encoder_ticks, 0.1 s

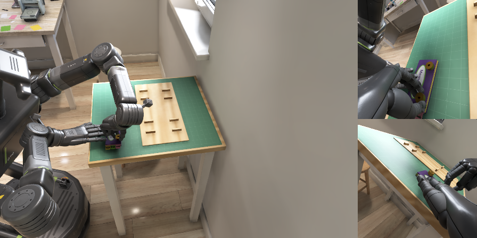R joints 127 12 -93 141 -133 75 -81, 357 100 759, 9 24 -97, 72 65 23, 30, tips 55 104 75, 27 143 97, 4 154 101, -17 145 97, -40 123 85. L joints 140 19 -109 85 136 -115 -147, 492 124 812, 0 0 -100, 87 -50 0, 12, tips 15 -32 124, 23 -59 125, 7 -60 124, -10 -43 56, -22 -41 51. Torso joints 56. Base. Camera 796 -489 1563, -8 71 -70, 98 17 6
3492,2189,994,3651,533,2900,1126,30,55,104,75,27,143,97,4,154,101,-17,145,97,-40,123,85,3642,2264,808,3011,3593,739,381,12,15,-32,124,23,-59,125,7,-60,124,-10,-43,56,-22,-41,51,56,0,0,2048

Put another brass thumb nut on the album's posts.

3489,2189,993,3639,570,2887,1114,15,55,104,75,27,143,97,4,141,113,-18,135,106,-40,123,85,3644,2264,806,3011,3594,741,388,0,15,-35,123,23,-58,124,6,-59,124,-10,-43,56,-21,-41,51,55,0,0,2048
